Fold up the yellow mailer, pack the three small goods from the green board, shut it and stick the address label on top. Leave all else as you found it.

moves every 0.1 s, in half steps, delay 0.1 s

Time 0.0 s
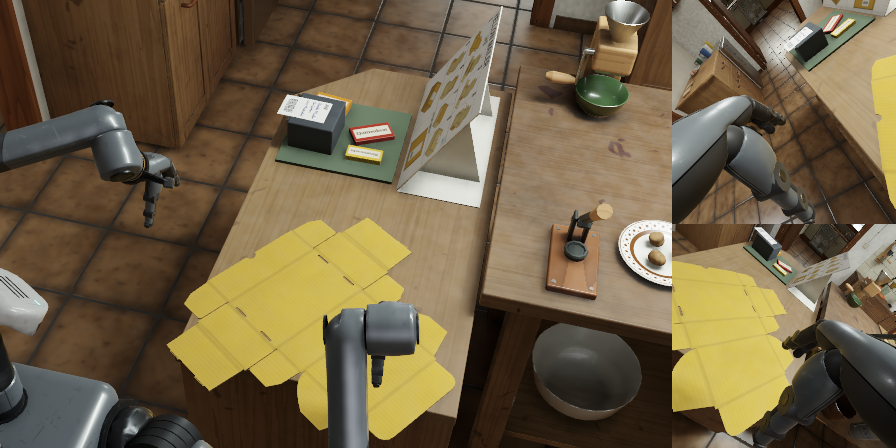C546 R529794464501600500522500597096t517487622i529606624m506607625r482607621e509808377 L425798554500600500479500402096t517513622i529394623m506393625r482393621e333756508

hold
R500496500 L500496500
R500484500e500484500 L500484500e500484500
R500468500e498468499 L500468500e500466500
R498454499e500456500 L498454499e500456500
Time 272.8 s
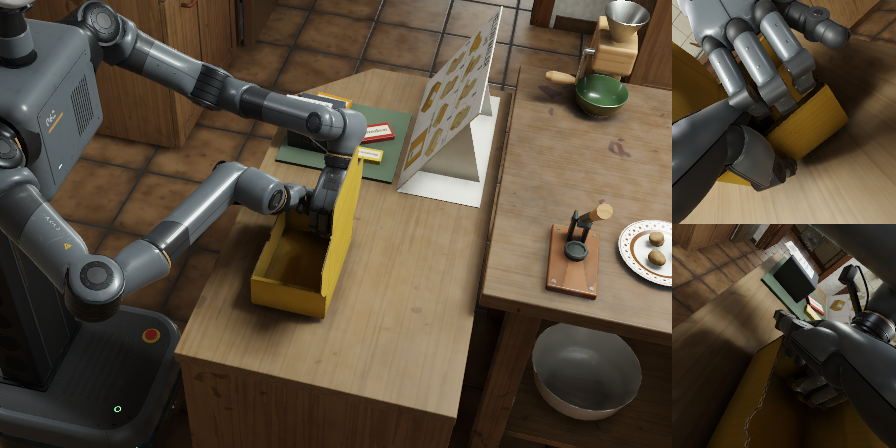C546 R487829566517599500532495594000t567595579i527581605m506585611r484578606e411781482 L506839578504600499530500596010t518464622i525437623m506438624r486438622e442802647

Lt499512501i501485501m500492500
Rr500501499 Lt499507501i501488500r500495499
Rr500502499 Li501493501m500498501
hold
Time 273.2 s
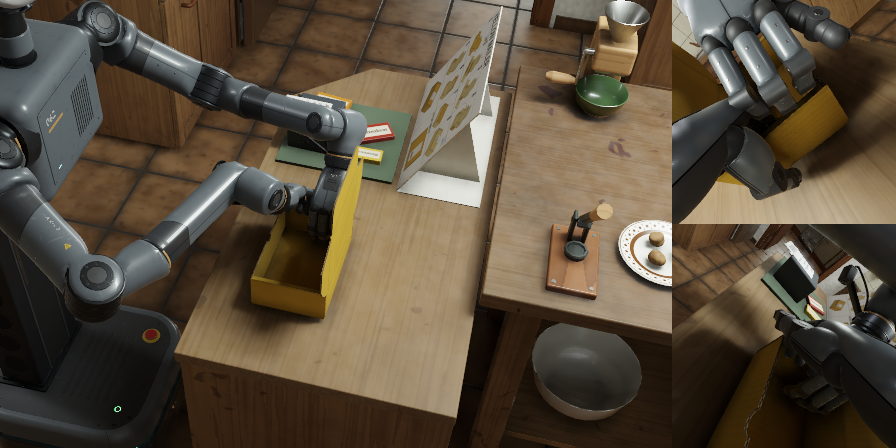C546 R487829566517599500532495594000t567595579i527581605m506585611r484578606e411781482 L506839578503600499529500596035t517477623i526423624m506428624r485427622e442802647

Lt500501500i500500501
Li500502500
R501546492 Li500503500
R504526495 Li500504499
R504506500m500494503 Li500504499
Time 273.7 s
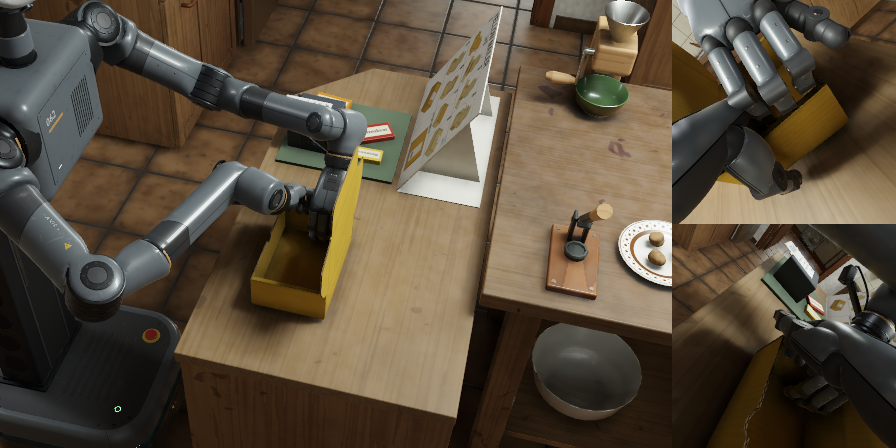C546 R487829566516599500532495594000t567595579i527581605m506584611r484579605e411781482 L506839578503600499530500596039t517479623i527419625m506427625r485426621e442802647

R502490501
R494474498m500496501r500501500 L504504502i500502500
R487456494m500498499 L500494500
R483448484498504504500m500504498 L498480499
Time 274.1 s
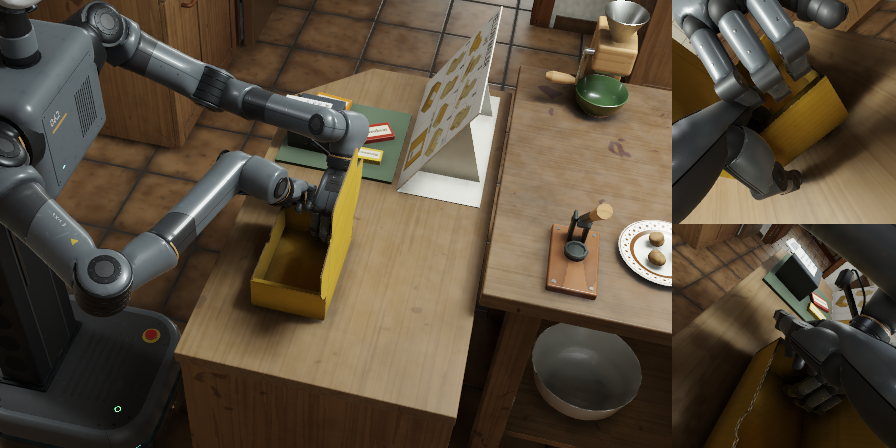C546 R487825566511599494533502594000t567595579i527581605m506579614r484580605e413779483 L507840578503600499530500596037t517479623i526424624m506427625r485426621e442803648

R482456455502512505500m500505498r500499500 L498458499i500502500
R484464432505518509500m500505498 L500440500i500503500
R484468421507518509500e456474455 L500426500
R484468421507520509500 L497418503499496502500
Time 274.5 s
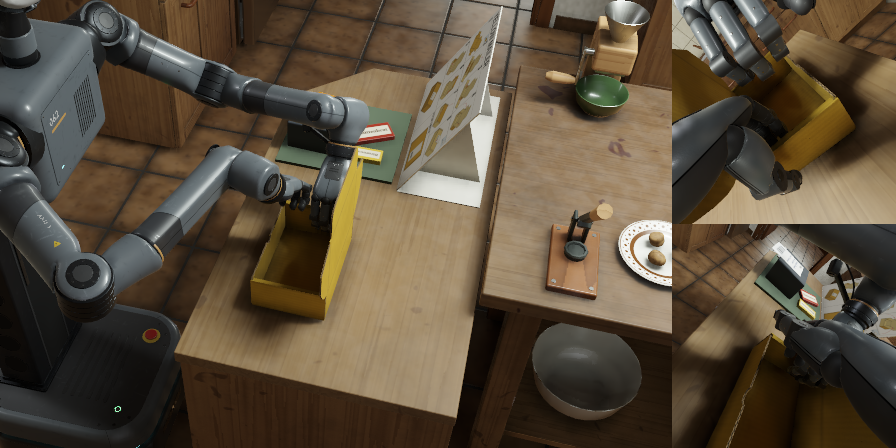C546 R483815555506600496542501591000t567595579i527581605m506584611r484579605e408774477 L507830578504600499530500596036t517480623i526426624m506427625r485426621e443801648

R483468423507520509500 L493420512497486503500
R485472433507518509500 L488428528496474505500
R492484462 L478442547496470505500
R498496490 L471456562496470505500
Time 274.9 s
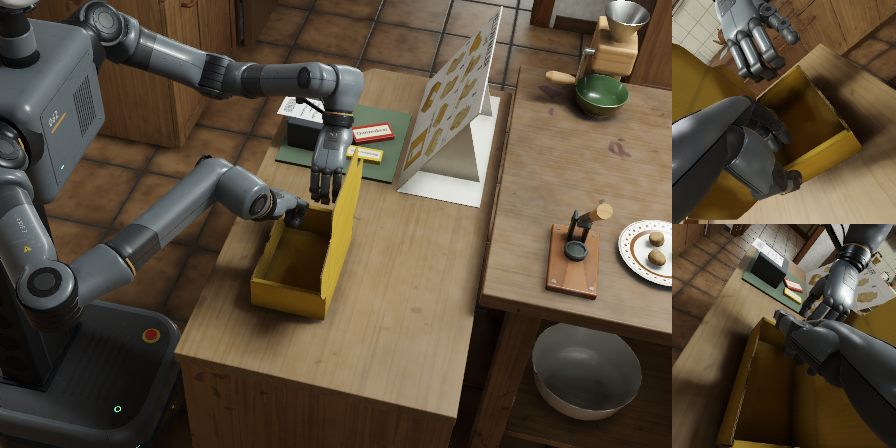C546 R479808540500600500553499585000t567595579i527581605m506585611r484579605e398769468 L504813581502600497516502599036t517480623i526427624m506427625r485426621e444798652

L468464569496470505500e462526553
L471470562496474505500
L483482534498486504500
hold
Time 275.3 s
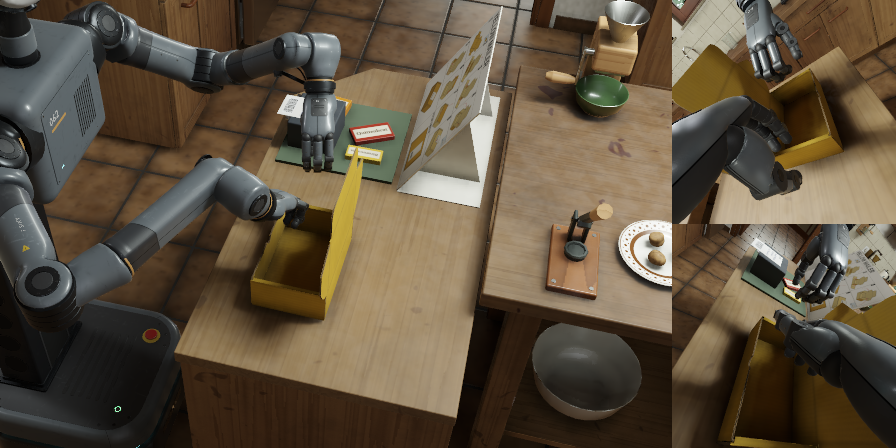C546 R479808540500600500553500585000t567595579i527581605m506585611r484579605e397769467 L498805595501600494496506600036t517480623i526427624m506427625r485426621e437803664

hold
hold
L500502500500500500500
hold
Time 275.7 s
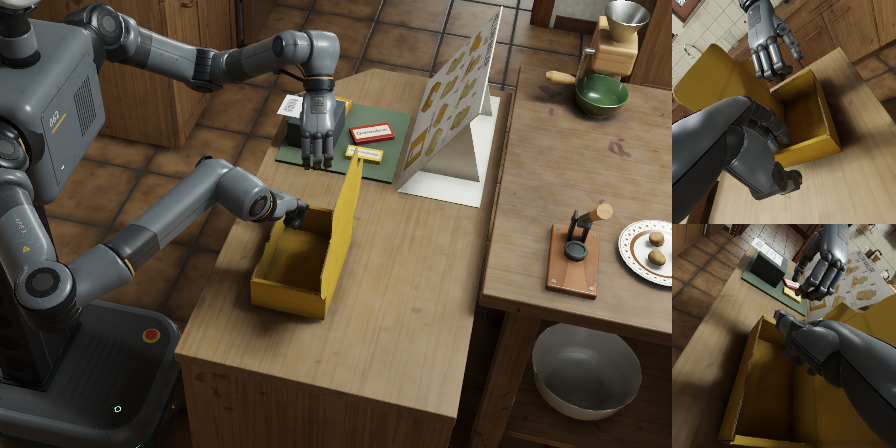C546 R479808540500600500553500585000t567595579i527581605m506585611r484579605e397769467 L498805595500600495496505600036t517480623i526427624m506427625r485426621e436803664

R497498501
R497498503
R497498501
hold
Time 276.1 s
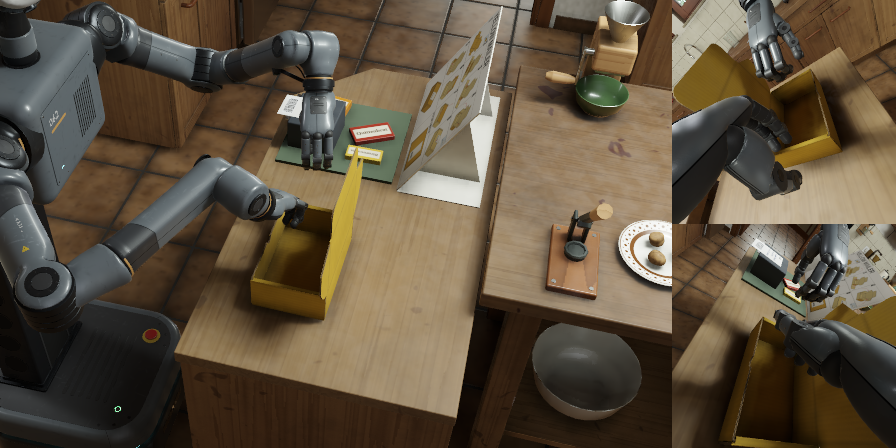C546 R479808540500600500553500585000t567595579i527581605m506585611r484579605e397768467 L498805595500600495496505600036t517480623i526427624m506427625r485426621e436803664

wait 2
Rt502497502i500501502
Rt512478515i500506511m500503503r500501502
Rt506447533i501516518m500509508r500507508
Rt478420541i501520515m500515511r499517513
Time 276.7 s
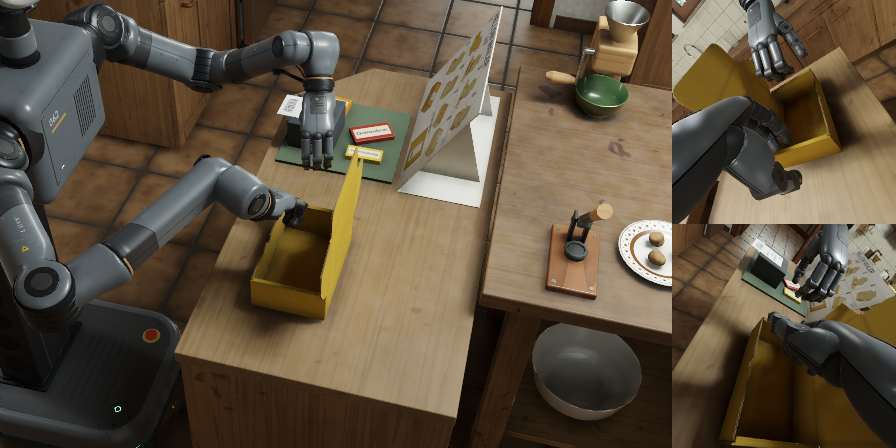C546 R479808540500600500553500585000t575583588i527586613m506587613r484580607e397768467 L498805595500600495496505600036t517480623i526427624m506427625r485426621e436803664

Rt443415528m500514509r498520512
Rt451443511r499516507
Rt467470498i500503499m500507502
Rt487489497i500503499r500505500
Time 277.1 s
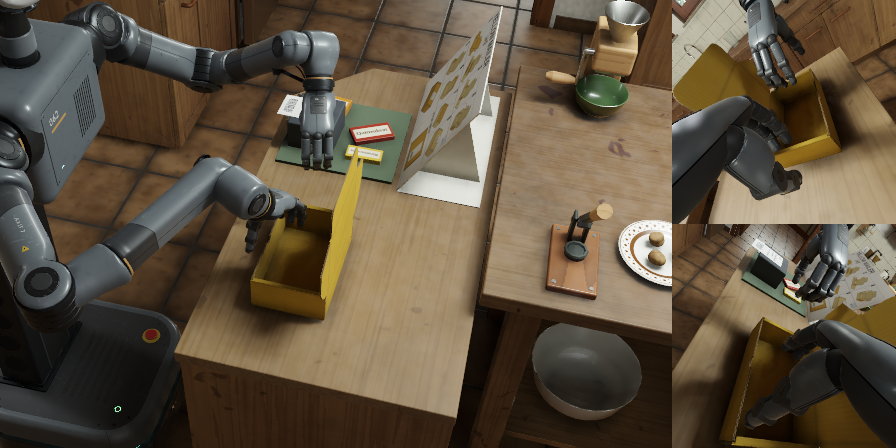C546 R479808540500600500553500585093t527494624i529603624m506603624r482603621e397768467 L498805595500600495496505600036t517480623i526427624m506427625r485426621e436803664

Rt493496499
Ri500501500r500502500
Lt500502501i500497501m500499500
Lt499515502i502482500m500490500r500496501
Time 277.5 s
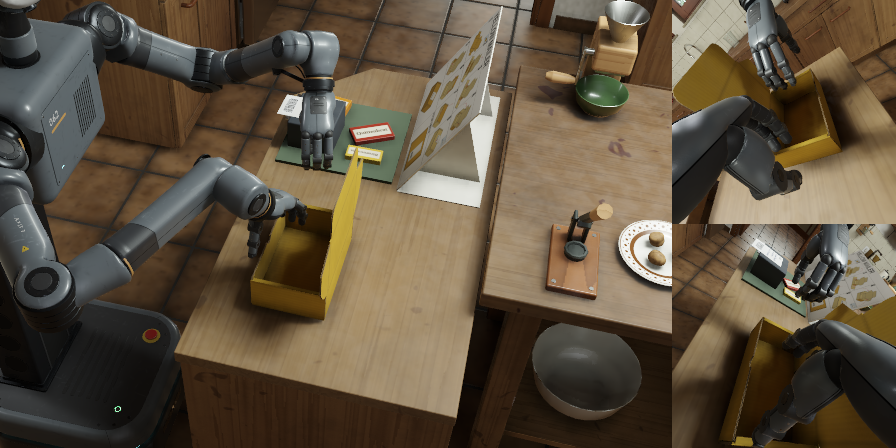C546 R479808540500600500553500585096t517487622i529607623m506607624r482607621e397768467 L498805595500600495496505600036t517480623i526427624m506427625r485426621e436803664

Lt499536497i504464494m500472497r498481500
Lt500547487i504457487m500455489r496461493
Lt501540482i504465484m500459486r496454485
Lt501524485i503478487r497467486
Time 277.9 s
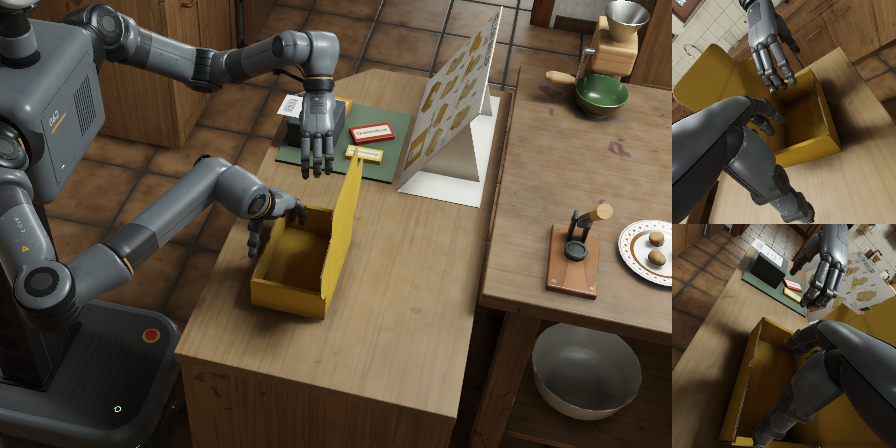C546 R479808540500600500553500585096t517487622i529606623m506607624r482607621e397768467 L498805595500600495496505600096t517519618i530386617m506390619r482397618e436803664

Lm500485491
Lr499492494
hold
hold
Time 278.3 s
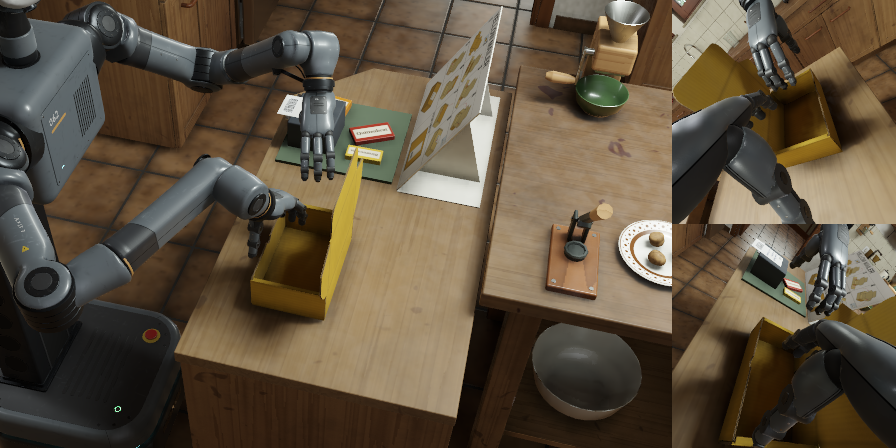C546 R479808540500600500553500585096t517487622i529606623m506607624r482607621e397768467 L498805595500600495496505600096t518531613i532371607m506370608r480372606e436803664

hold
R487494479501510498500 L518506540t500497502i500502502m500503503r500502503
R475486457503518497500 L536512579t500494507i499508507m500509508r501508508
R470484448503522497500 L545510593501498498500t500488509i499512510m500512510r501511510
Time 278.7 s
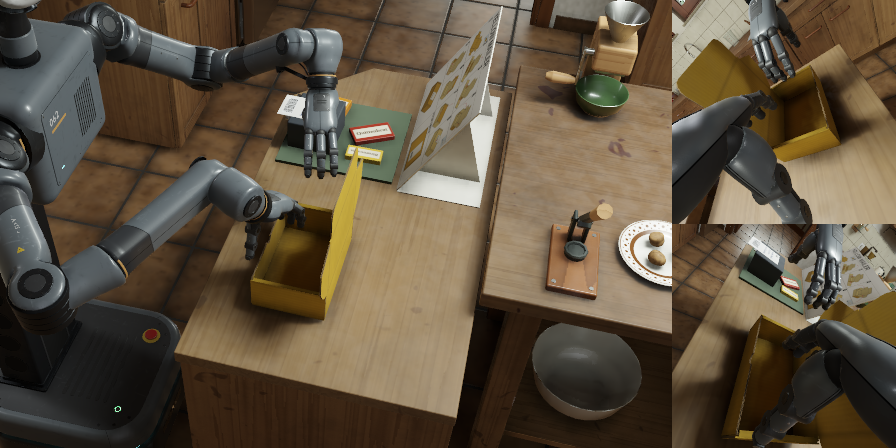C546 R477807537501600501557499582096t517487622i529606623m506607624r482607621e395768466 L501806601500600495496505600096t517534608i532372608m506370609r480371605e436802665

R472484449503522497500 L549506589502496494500t500486508i499512509m500513509r501513509
R473486447503520499500 L552504587504492491500t500488506i499513508m500513508r501513509
R474486445503520499500e437458479 L554504588506488487500i499513508m500513507r501513507
R473484447503522497500e435454485 L554504588506488485500i499511506m500512505r501512505
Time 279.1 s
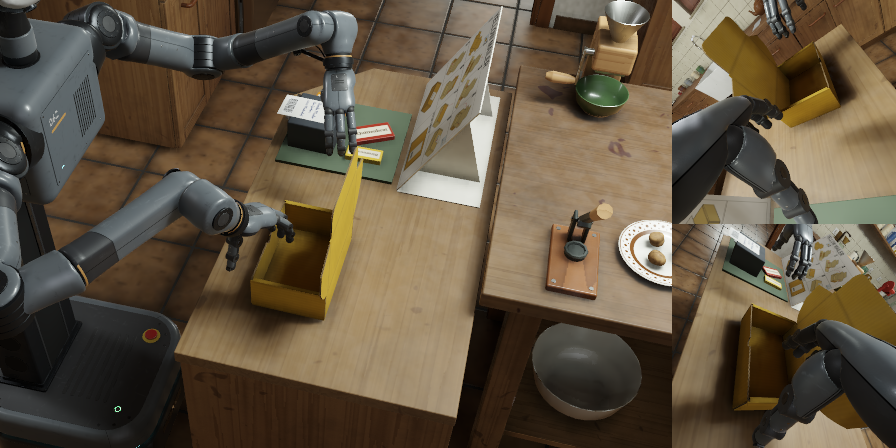C546 R471804526503600503570496572096t517487622i529606623m506607624r482607621e381763460 L511808620505600496492504600096t517519619i530387620m506387621r481387618e435799671

R472484449503522497500 L552504587506488485500i499511504m500512502r501513502
R472486449503522499500 L550504587506488487500t500498501i499511502m500511501r501511501
R473486447503522499500 L550508587506488487500t500496502i499510501m500511500r501511500
R473484447503520497500 L549516584506488485500t499491503i500504500m500505500r500505500
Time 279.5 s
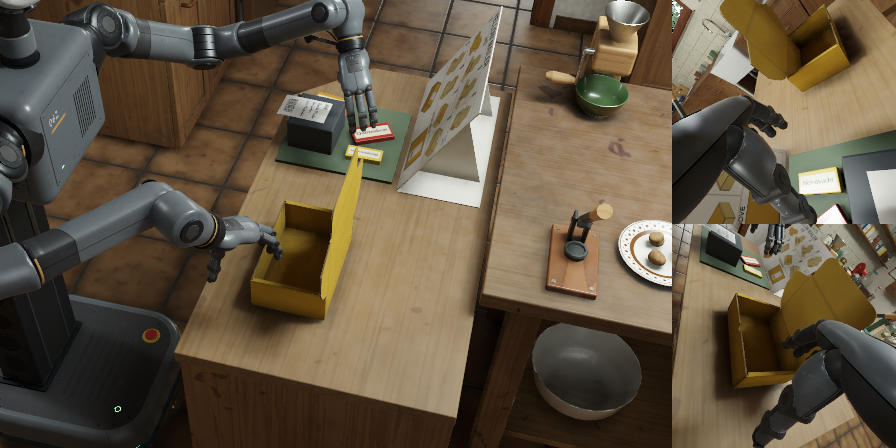C546 R465800515506600504580493559096t517487622i529606623m506607624r482607621e366753457 L523809640515599501483502599096t517516620i528403625m506402625r483402621e435795676

R473486451503520497500 L544528580506488485500t499488503i500503500m500504500r500504500
R482492471 L528540562505490489500t500489502i500503500
L516546539t500493501
L507532518502498496500t500495500
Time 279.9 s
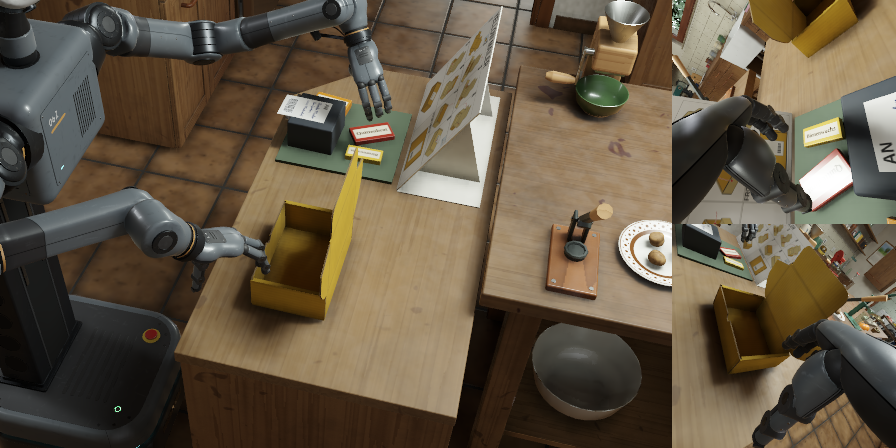C546 R460798507508600505586491550096t517487622i529606623m506607624r482607621e354741459 L531815655523597506476500597079t517503624i528408625m506407625r483408621e434794678

Lt500496500
Lt499500500i500499500
Lt500495501i500504500m500503500
Lt500499500i500499500m500501500
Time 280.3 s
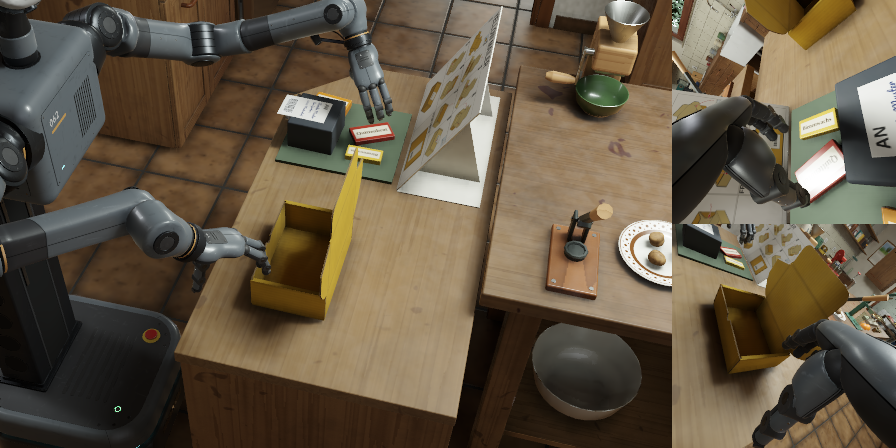C546 R461798507508600505586491550096t517487622i529606623m506607624r482607621e354742459 L532818656524597506475500597076t517500624i528408625m506408625r483408621e433795679

L500502500t500492500i500503500m500502500
Lt500486500i500506501m500503500
R501500498 Lt500502500i500499500m500499500
L498500499t500507499
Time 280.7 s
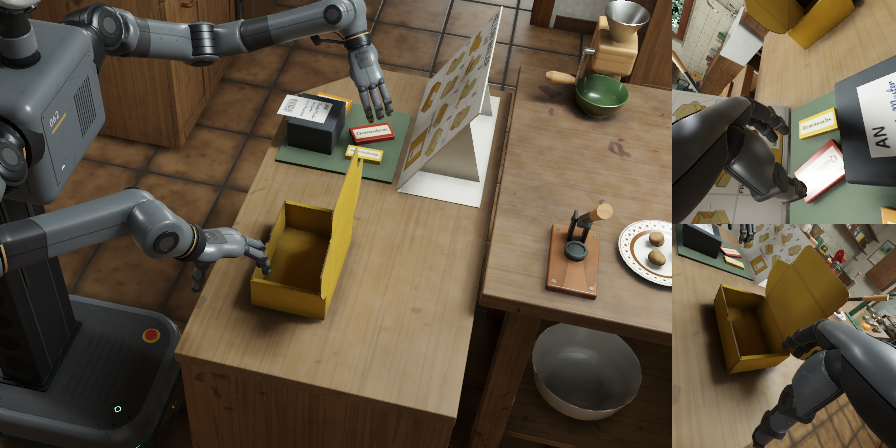C546 R461798507508600505586491550096t517487622i529606623m506607624r482607621e354742459 L532818656524597506475500597061t517489624i527413626m506411625r483408621e433795679

hold
hold
hold
L506502502497500512500t500499500i500499500r500502500
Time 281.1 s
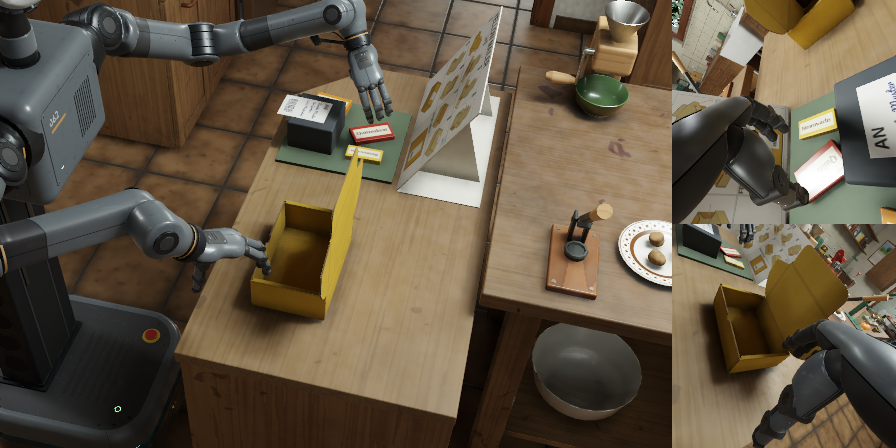C546 R461798506508600505586491550096t517487622i529606623m506607624r482607621e355742459 L531818656524597506475500597073t517498623i528408625m506409625r483408621e432795679

L508506506494498524500t500494501i500501500m500501500
L510514507492498529500t500498500i500500499m500502499
L510524507493500527500t500497500i500499500m500501500r500501500
L507546505497500518500t501491500i500503500m500503500
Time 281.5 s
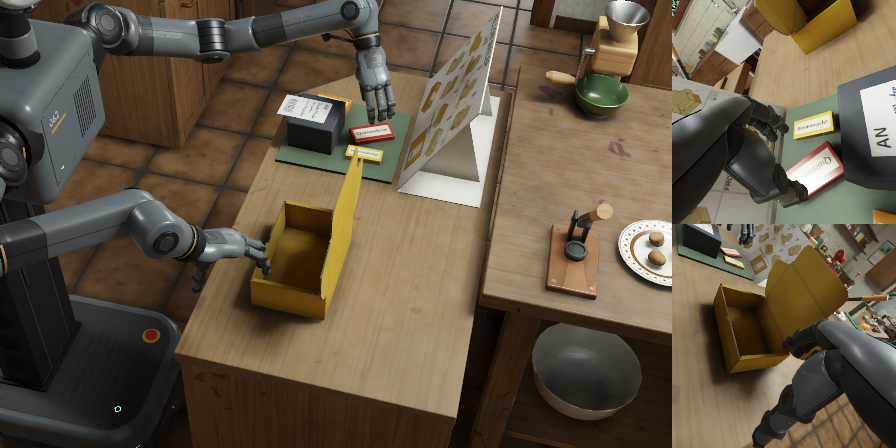C546 R461798506508600505586491550096t517487622i529606623m506607624r482607621e355742459 L533821658507600501474500597069t517495624i528409625m506410624r484410621e439790675

L503566503498500510500t500499500i500502500m500501500
L501570503t500503500i500502500
L500560500m500499500
L500546500
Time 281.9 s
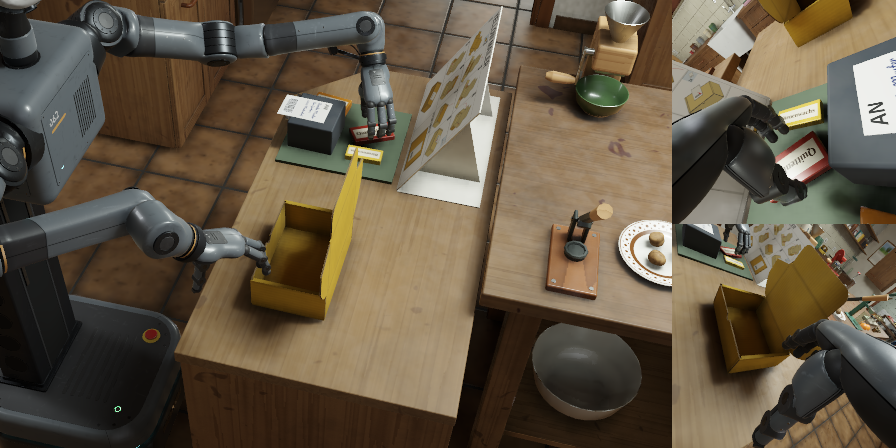C546 R461798506508600505586491550096t517487622i529606623m506607624r482607621e355742459 L533834658500600499474501597066t517494624i527410625m506411624r484410621e443787669

L500532500
L500516500t500501500
L500510500
L499510502
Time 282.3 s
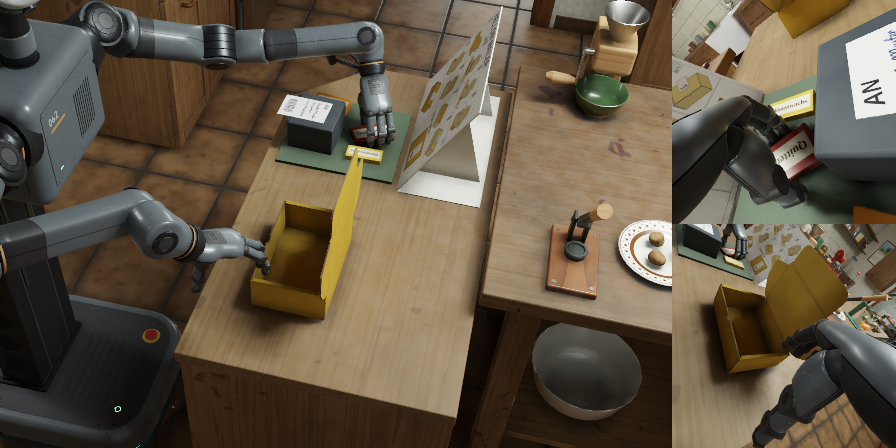C546 R461798506508600505586491550096t517487622i529606623m506607624r482607621e355742459 L533839658501600500474500597069t517496624i527410625m506411625r484410621e444789668

hold
hold
Lt500498500i500501500m500503500r500503500
Lt500492500i499507500m500508500r501508500
Lt500488500i499511500m500512500r501512500
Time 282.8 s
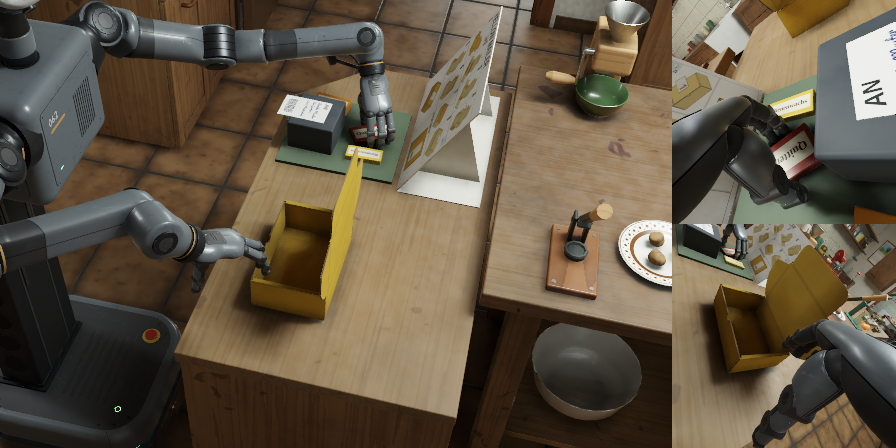C546 R461798506508600505586491550096t517487622i529606623m506607624r482607621e355742459 L533839658501600500474500597068t517496624i527411625m506412624r484412621e444789668

Lt500488500i499511500m500512500r501512500
Lt500488500i499511500m500507500r500505500
Lt501489500i500505500m500502500r500505500
Lt501501500i500505500m500499500r500501500
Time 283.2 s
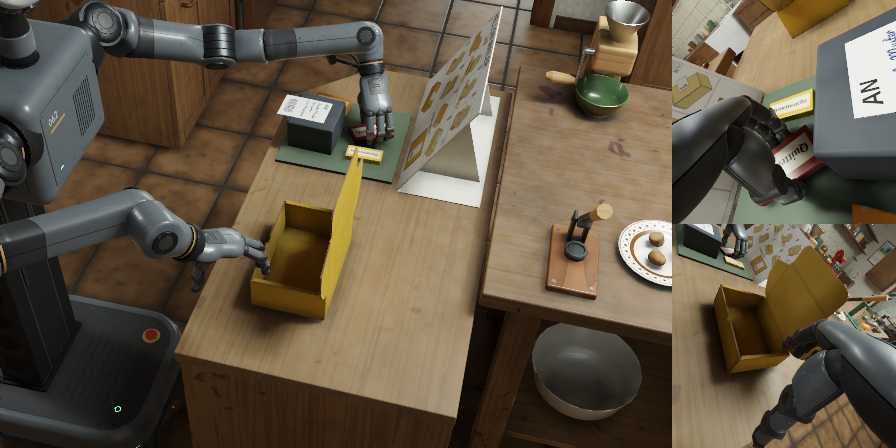C546 R461798506508600505586491550096t517487622i529606623m506607624r482607621e355742459 L533839658501600500474500597053t516491624i527420625m506423625r485423621e444789668

Lt501499500i500502500m500501500
Lt501493499i500504499m500503499
Lt501487499i500505499m500504499r500502499
Lt501484499i499507499m500504499
hold
L500510500t501484499i499508499m500505499r500501500
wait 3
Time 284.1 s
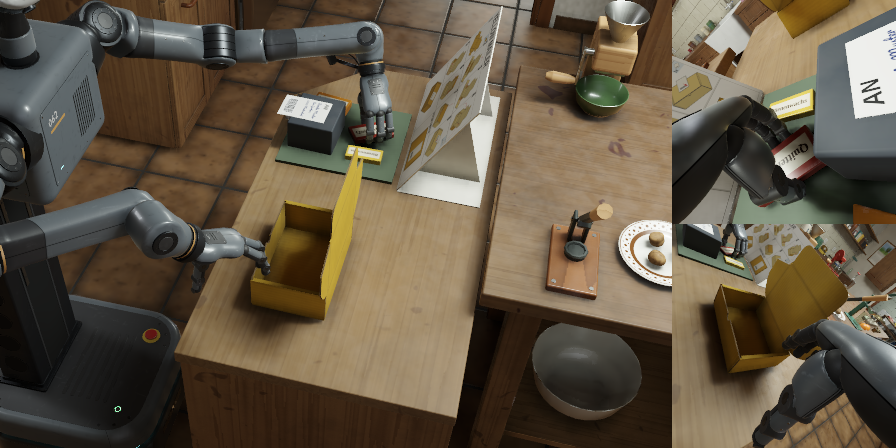C546 R461798506508600505586491550096t517487622i529606623m506607624r482607621e355742459 L533839658501600500474500597051t516491623i526424625m506424624r485424621e444789668

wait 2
L500508500
L500498500
L499486502
L499464502
L500450500
L498464499
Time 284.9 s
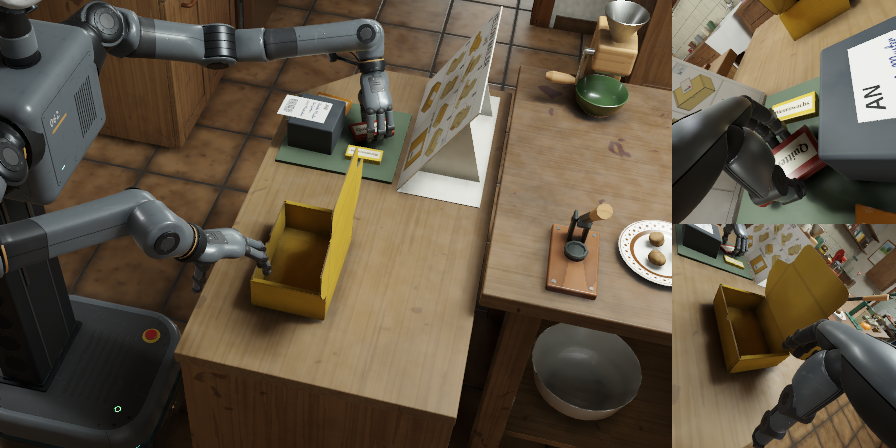C546 R461798507507600505586491550096t517487622i529606623m506607624r482607621e355742459 L533836658500600500474500597050t516491623i526424625m506424624r485424621e443789669

hold
hold
L502500501
L500490500
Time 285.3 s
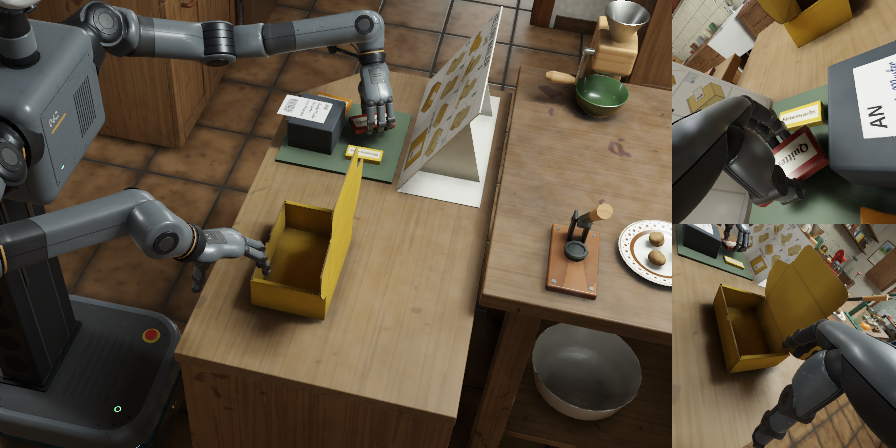C546 R461798506508600505586491550096t517487622i529606623m506607624r482607621e355742459 L533831658500600500474500597050t516491623i526424625m506424624r485424621e443788670

L498454499
L497416497
L486408477
L472426453499502502500
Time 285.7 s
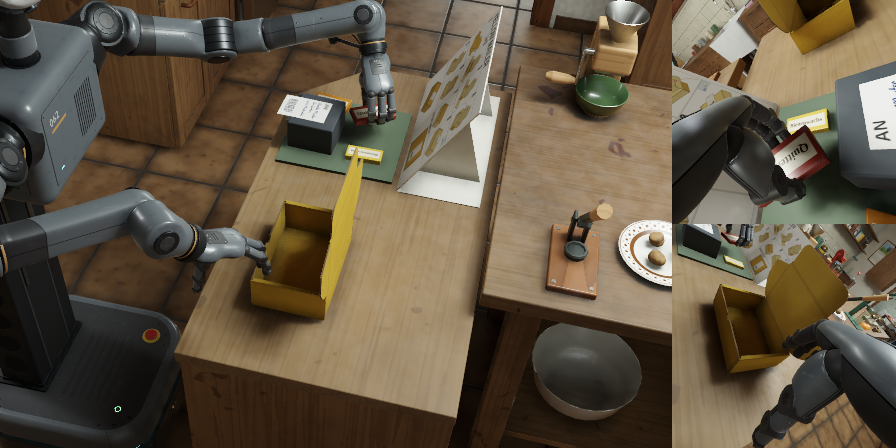C546 R461798506508600505586491550096t517487622i529606623m506607624r482607621e355742459 L533822658501600500474500597050t516491623i526424625m506424624r485424621e443786671

L459458432499508502500
L451482416500512500500
L448496408500514500500
L447498405499516502500
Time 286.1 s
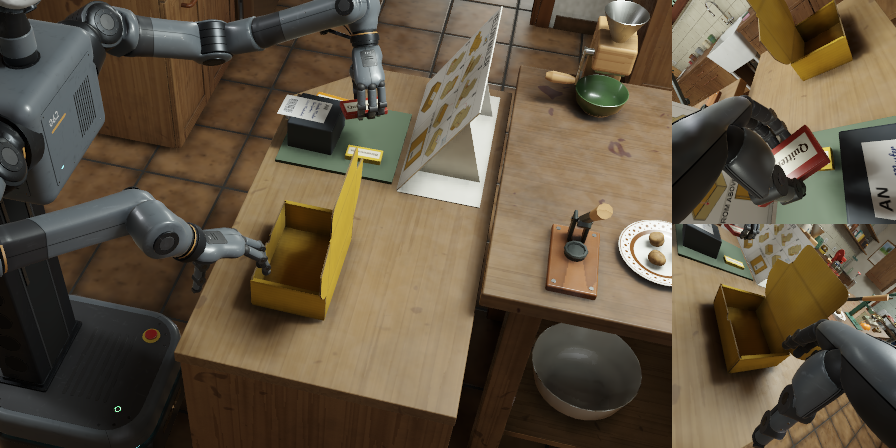C546 R461798506508600505586491550096t517487622i529606623m506607624r482607621e355742459 L525811644501600500479500598050t516491623i526424625m506424624r485424621e439791673

L447500405499518502500
L448498408499516502500
L448498408499516502500
L448498408497516501500
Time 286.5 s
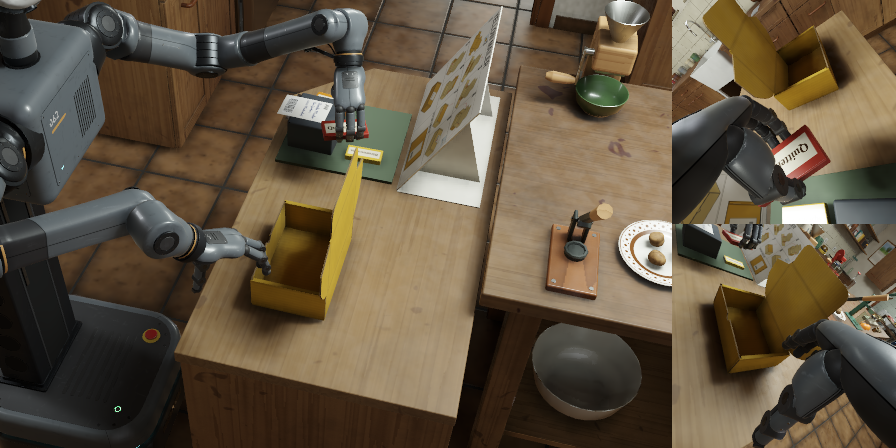C546 R461798506508600505586491550096t517487622i529606623m506607624r482607621e355742459 L514811623500600500491500600050t516491623i526424625m506424624r485424621e437798670

L449500406498516499500
L453500406500516500500
L461504403499516502500
L472508399499516502500
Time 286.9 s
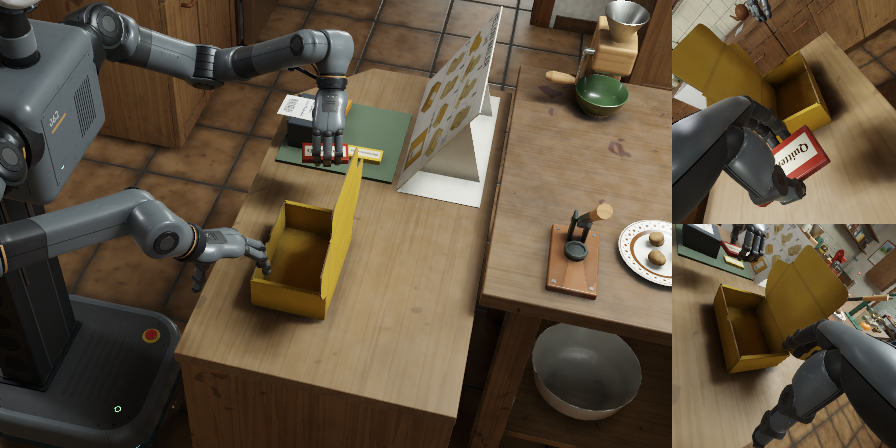C546 R461798507508600505586491550096t517487622i529606623m506607624r482607621e355742459 L503811603501600500503500600050t516491623i526424625m506424624r485424621e437802665

L479512397500516500500
L483512397498516499500
L484512395498516499500
L489510395498514499500
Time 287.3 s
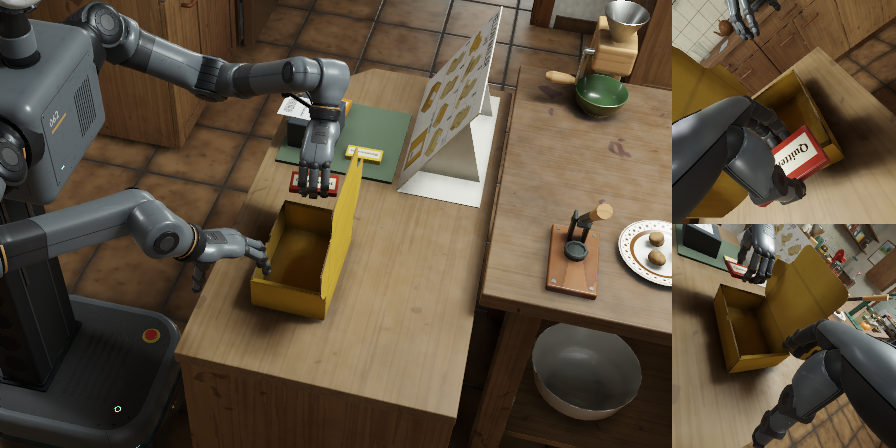C546 R461798506508600505586491550096t517487622i529606623m506607624r482607621e355742459 L498813581500600500515500599050t516491623i526424625m506424624r485424621e441802653

L493510395498510499500
L493516399
L496544424
L496576453
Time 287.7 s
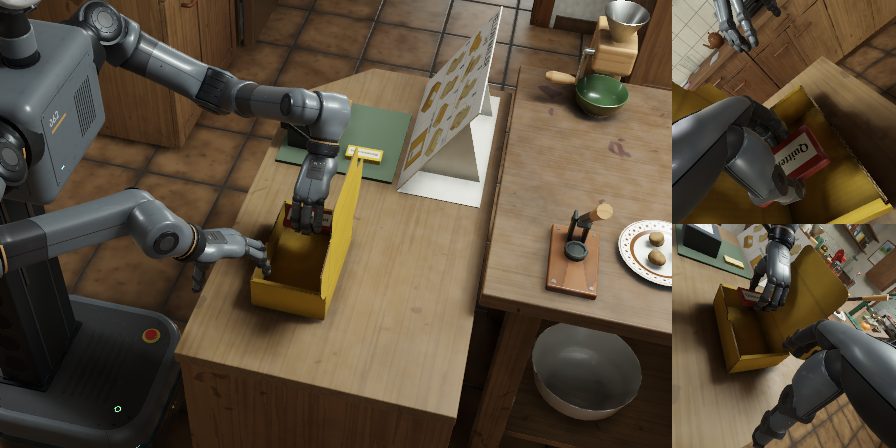C546 R461798506508600505586491550096t517487622i529606623m506607624r482607621e355742459 L496817558500600500523500597050t516491623i526424625m506424624r485424621e446799639

L500596480
L502598496
L501574503
L499542502500500500500
